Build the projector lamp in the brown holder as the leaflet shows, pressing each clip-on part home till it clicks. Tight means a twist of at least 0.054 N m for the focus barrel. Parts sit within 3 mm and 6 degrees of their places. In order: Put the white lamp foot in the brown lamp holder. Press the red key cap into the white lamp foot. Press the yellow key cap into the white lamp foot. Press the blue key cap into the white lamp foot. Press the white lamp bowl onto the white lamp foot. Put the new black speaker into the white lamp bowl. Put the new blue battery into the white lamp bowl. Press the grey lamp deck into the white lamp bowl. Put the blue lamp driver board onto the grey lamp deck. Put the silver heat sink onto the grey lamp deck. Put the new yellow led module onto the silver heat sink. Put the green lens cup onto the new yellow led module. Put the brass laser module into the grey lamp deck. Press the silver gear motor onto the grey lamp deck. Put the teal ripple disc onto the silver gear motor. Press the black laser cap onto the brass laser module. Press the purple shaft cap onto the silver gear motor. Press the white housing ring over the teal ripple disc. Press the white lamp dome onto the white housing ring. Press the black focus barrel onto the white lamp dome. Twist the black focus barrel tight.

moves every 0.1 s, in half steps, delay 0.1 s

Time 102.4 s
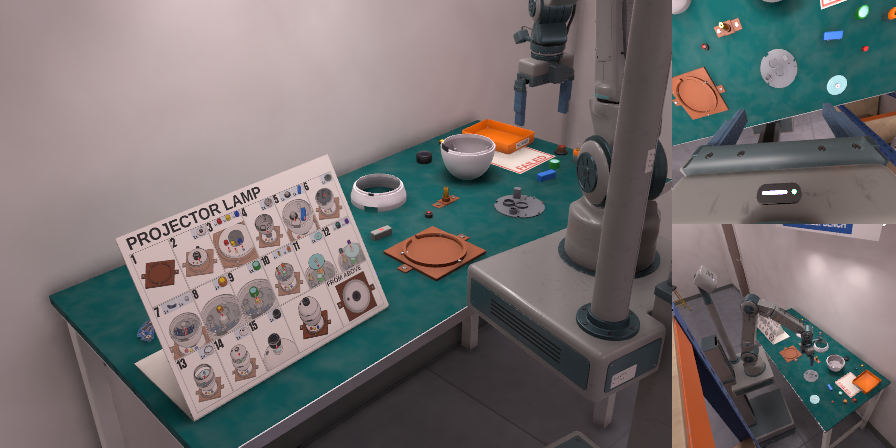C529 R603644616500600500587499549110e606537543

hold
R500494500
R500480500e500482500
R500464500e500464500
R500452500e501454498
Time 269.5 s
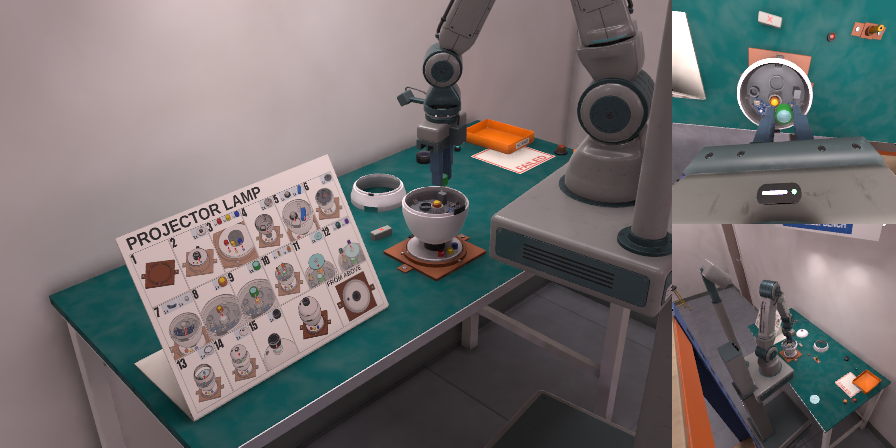C529 R544660574501600501561499580024e586525567

R493526490
R499516499
hold
hold
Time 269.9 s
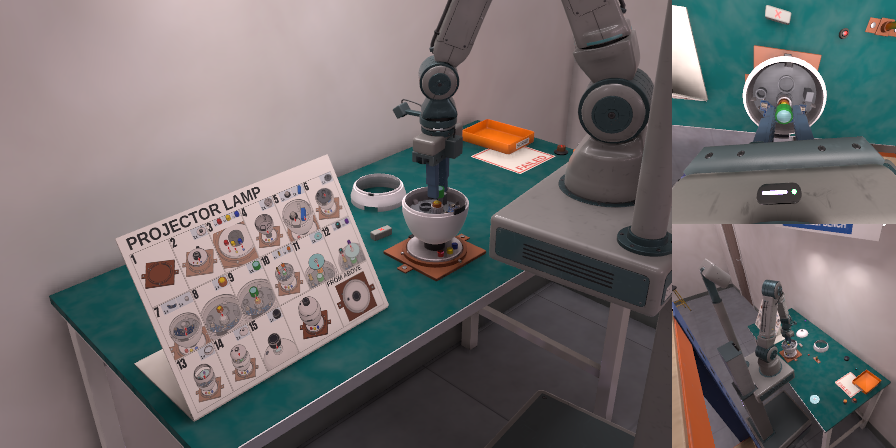C529 R543664573500600500560499580024e582527568

hold
hold
R499506501
R499510501
R499512501
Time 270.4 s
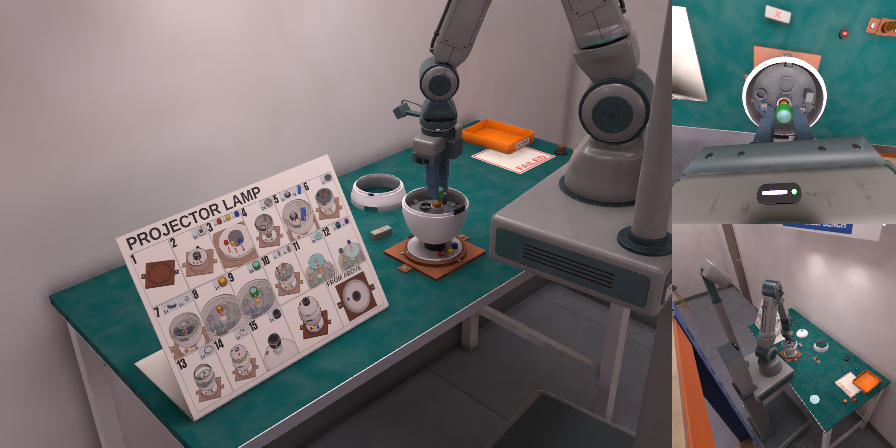C529 R542665573500600500561499580024e580527568

R500512500
R500512500
R500510500
R500510500
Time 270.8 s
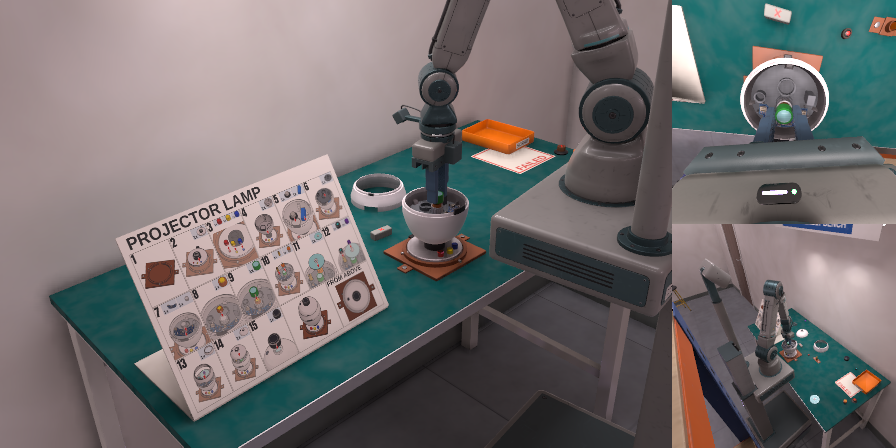C529 R542667573500600500560499580024e578528569

R501510501
R500510500
R500510500
hold
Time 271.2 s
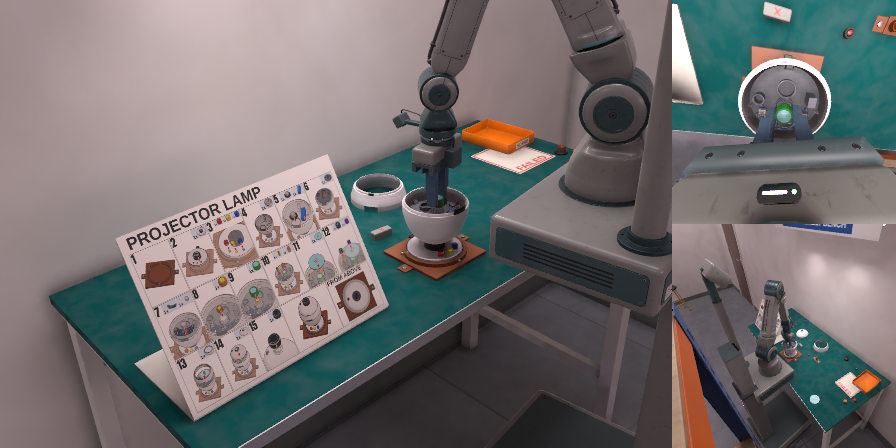C529 R542669573500600500560500580024e576530569

hold
hold
hold
R501502501500500500510
R501502501500500500506
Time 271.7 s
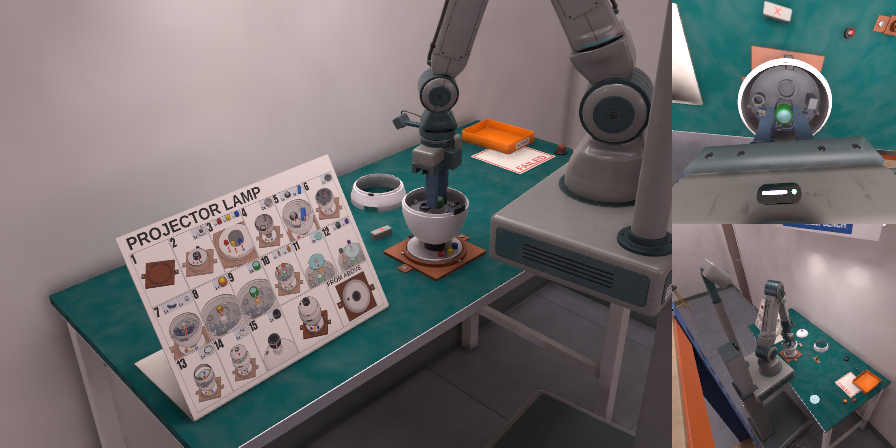C529 R542669573500600500560500580034e576530569

hold
hold
R499490499
R500472500
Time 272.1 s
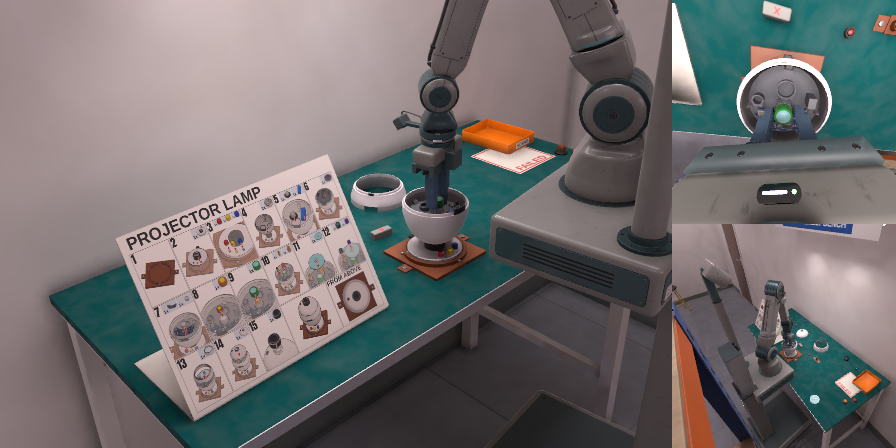C529 R542669573500600500560500580030e576529569

R503456508e547480504
R506450523e557478505
R512460554e550484512
R518480590e532496531
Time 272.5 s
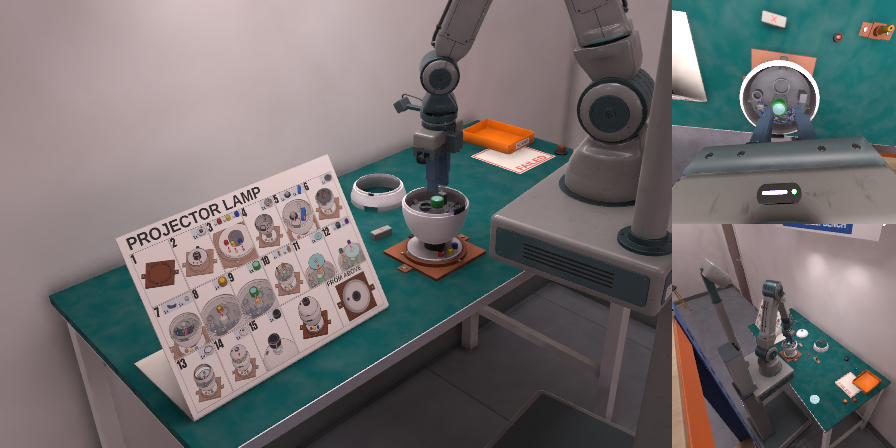C529 R544660579500600501560499580030e587525570

R526502617497500500497e512508551
R529520625e500518564
R527538621e488528575
R527558613e479540585
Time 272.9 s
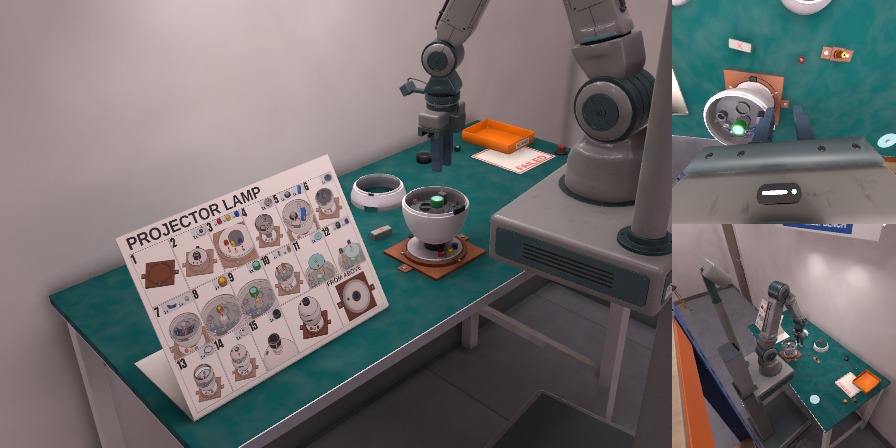C529 R550665606500600499561501580027e587529583

R524570604e475550590
R521572596503500500500e474554587
R520566580
R515558565
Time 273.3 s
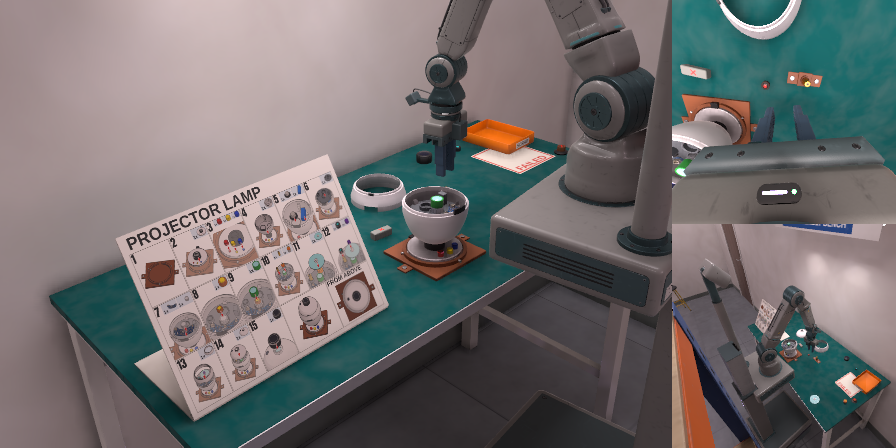C529 R554678623500600499560500580027e583539601

R512546548
R506532534
R505518521
R502508507
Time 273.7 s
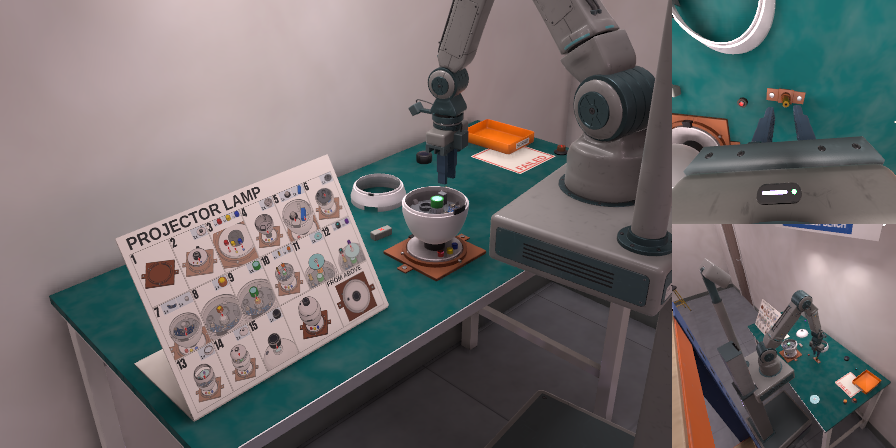C529 R556685631500600500560500580027e581546609

hold
hold
R500500500
R500506500
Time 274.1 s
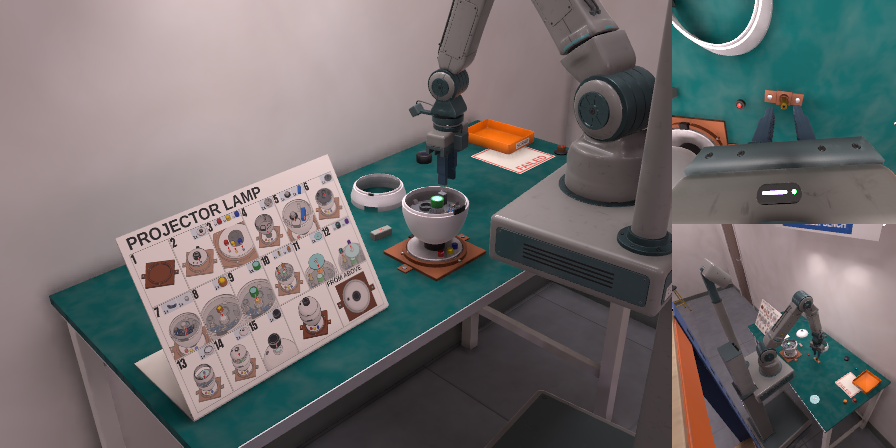C529 R556685631500600500560500580027e581546609

R499516501
R496522501
R499518501
R500518500
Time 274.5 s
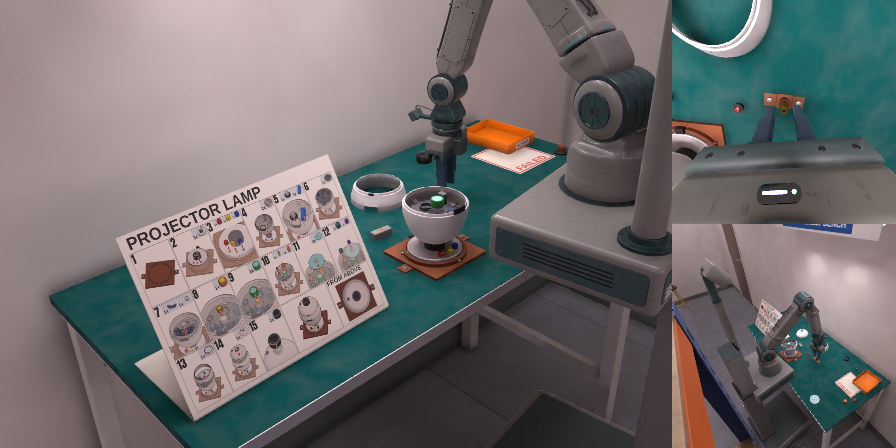C529 R555689632500600500560500580027e579548611

R501522499
R500524500
R500518500
R500510500
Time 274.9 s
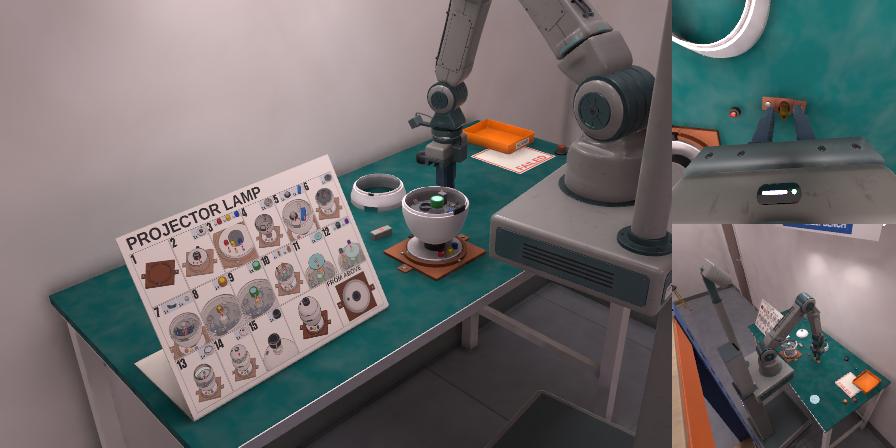C529 R555693631500600500560500580027e576552613

hold
hold
R500500500500500500473
hold
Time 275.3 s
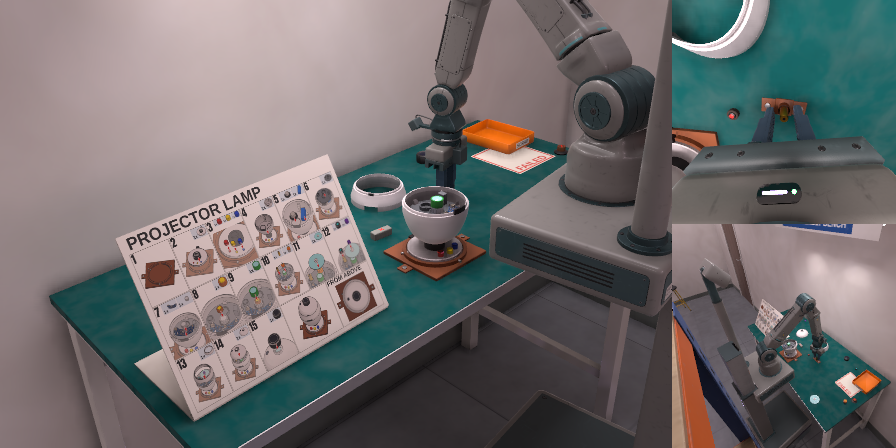C529 R555694632500600500560500580023e576552613

hold
hold
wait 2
R500482500
R500462497500498500500
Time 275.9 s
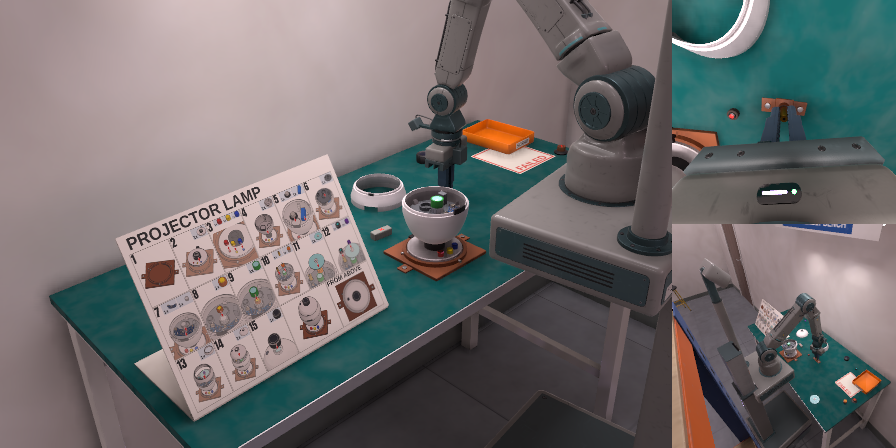C529 R555693632500600500560500580011e577551612

R496440485500490500500
R490426468500482500500
R479418441500466500500
R470416416499452499500
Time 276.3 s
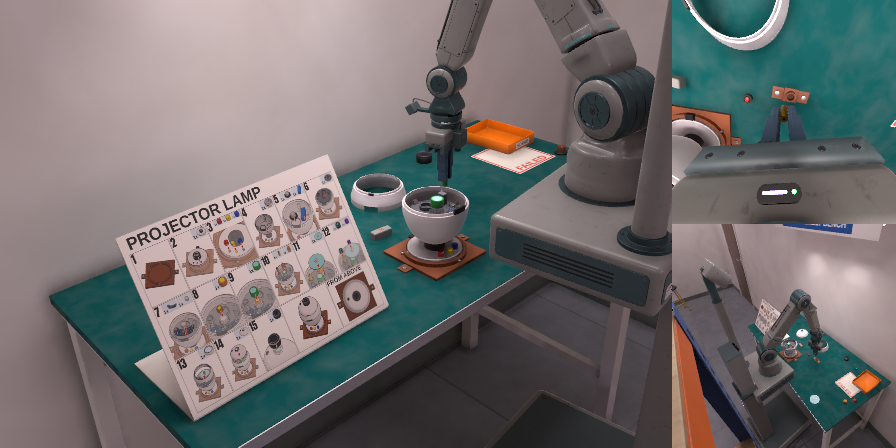C529 R553678625500600500549500587011e583540602

R465418402499442499500
R463422397497438500500
R464428393499436501500
R462436390499436501500
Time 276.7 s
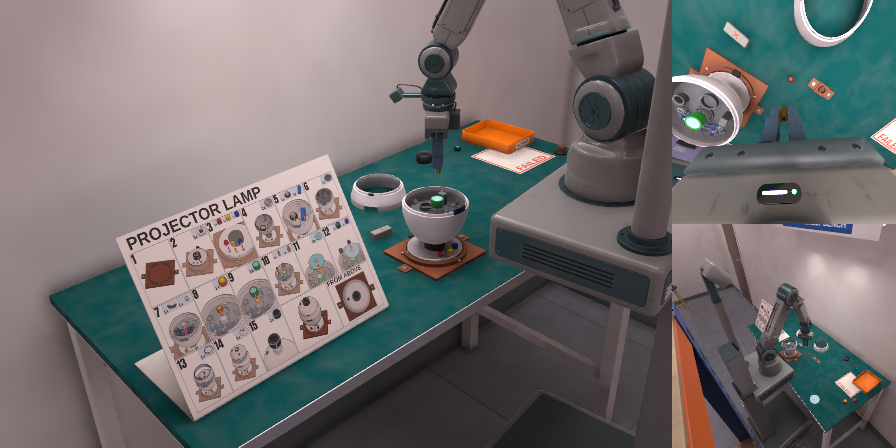C529 R545660601500600501501499600011e589529586

R459456382499432499500
R457476378499428499500
R460492383497430500500
R463502397499440501500
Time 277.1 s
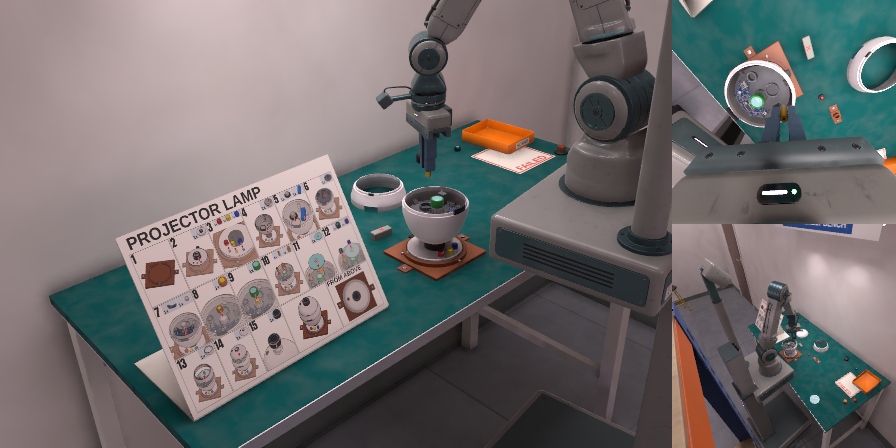C529 R537655579500600501458500591011e589526577

R473522427499458501500
R484540459500476500500
R494544486
R500534497
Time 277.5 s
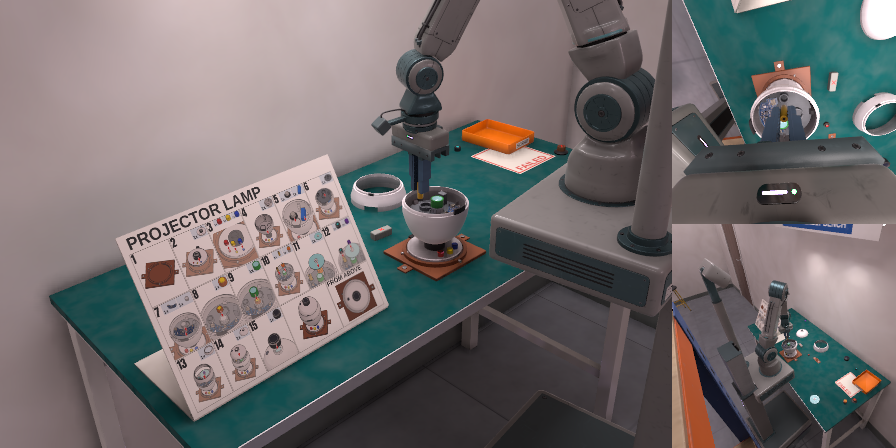C529 R533662569500600500440500580011e580530577

R501518499
R500506500
hold
hold
R499506501
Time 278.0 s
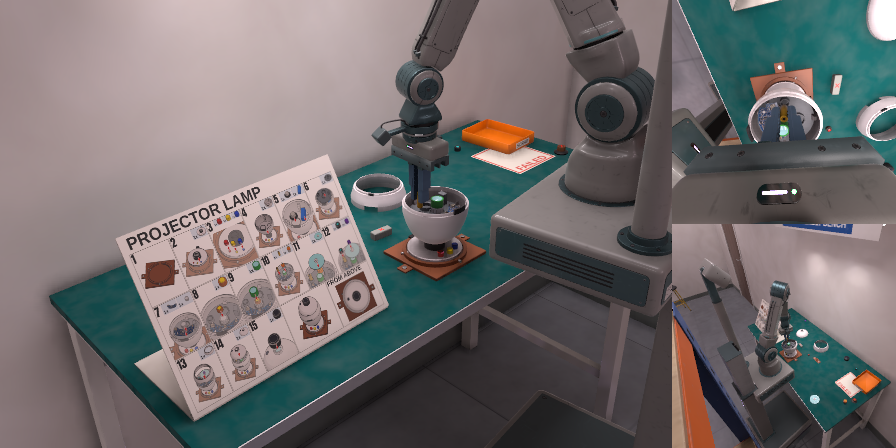C529 R533664569500600500440500580011e578531578

R499510501
R499514501
R500512500
R500512500
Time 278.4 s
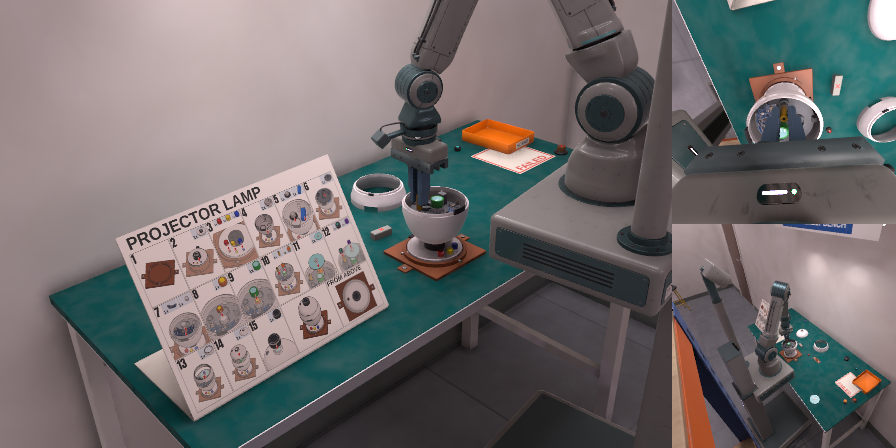C529 R533667569500600500440500580011e575532578

R500512500
R500512500
R500512500
R500512500
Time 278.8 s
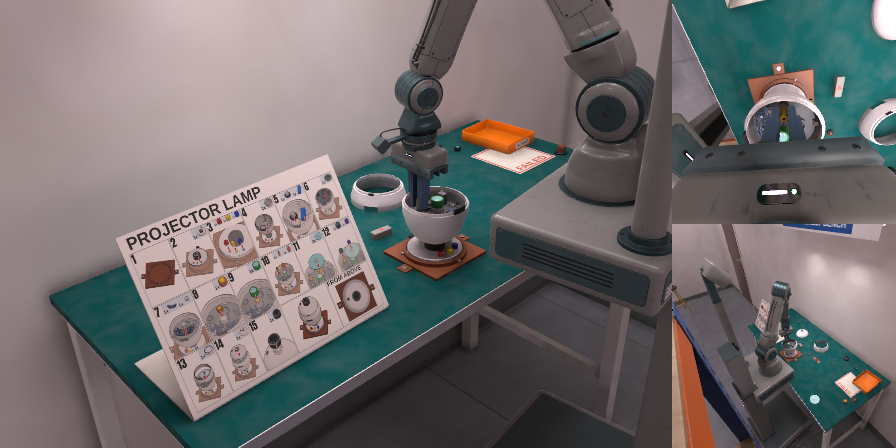C529 R533669569500600500440500580011e573533578

R501510501
R501506501
hold
hold
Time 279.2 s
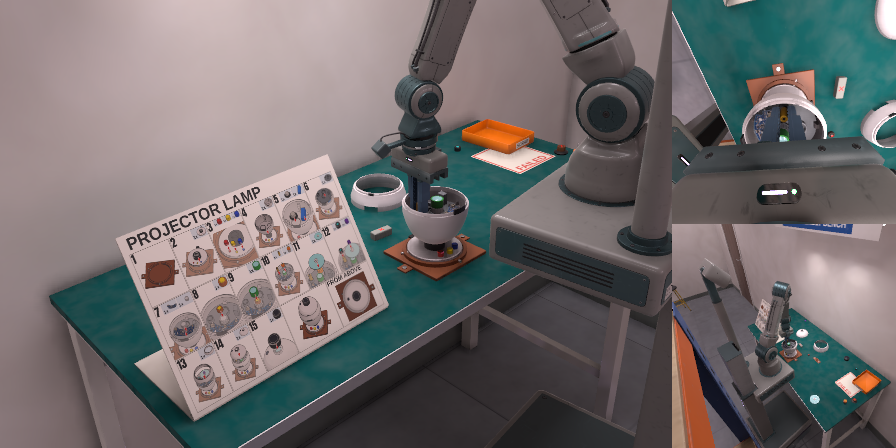C529 R533671569500600500440500580011e572534578

R500502500500500500510
R500502500500500500506
hold
hold
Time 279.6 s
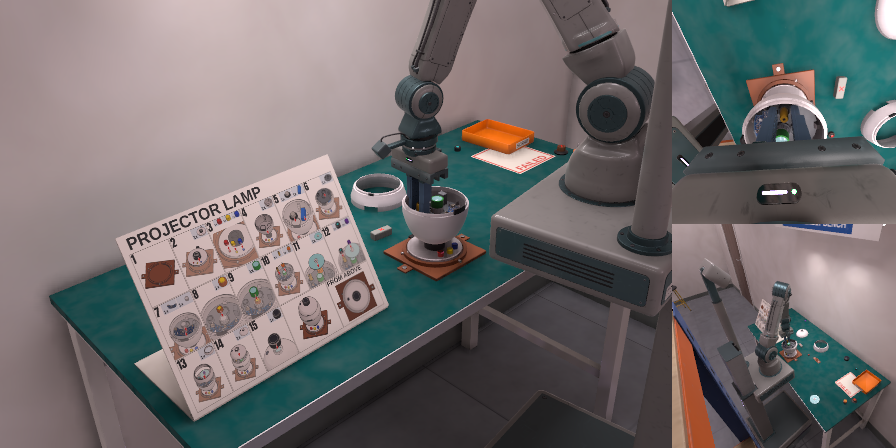C529 R533671569500600500440500580017e571534578

R500490500
R501474499
R504456501
R510444510500502500500
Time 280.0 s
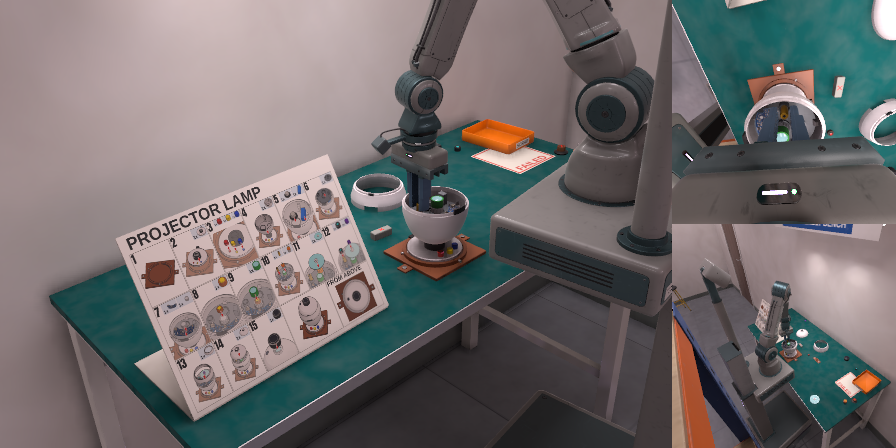C529 R533666569500600500440500580017e576531578

R530452529500508500500
R557474556500518500500
R575492581500526500521
R578502598500528500500
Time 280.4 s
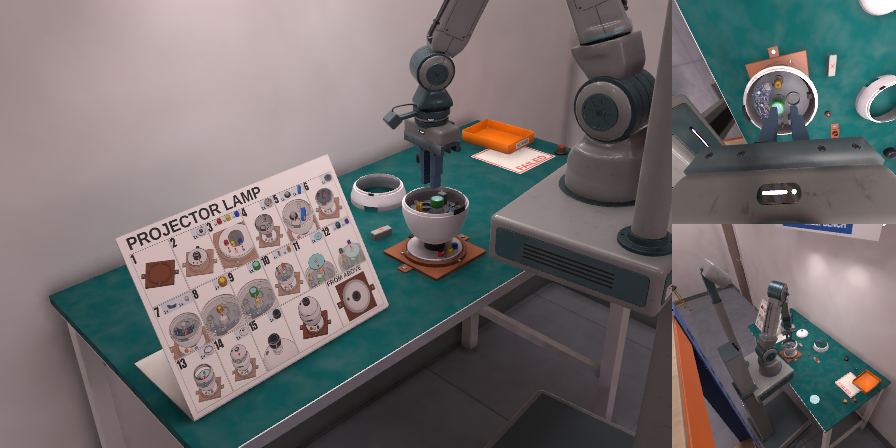C529 R546660582500600501452499588038e589526577

R577506605500528500500
R575508606500528500500
R578510603500528500500
R584512598500528500500e543506539
